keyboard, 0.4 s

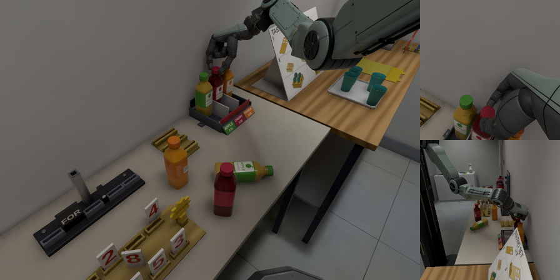R 31 422 839, -27 91 -33, -83 -5 56, 12, tips 20 35 148, 21 79 150, 8 54 76, -14 52 67. Base. Camera 606, 1 68 74, 100 -2 0

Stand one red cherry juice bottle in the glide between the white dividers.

> f4 x12 thumb 0 -5 1 index -1 4 2
